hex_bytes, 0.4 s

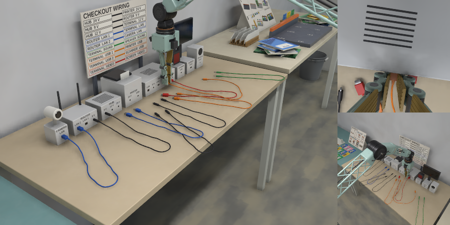R -15 717 1706, 1 100 0, 59 -1 81, 15. Base. Camera 1567, 0 47 88, 100 1 0

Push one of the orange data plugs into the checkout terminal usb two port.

8707FE80880D805807FFF800800800
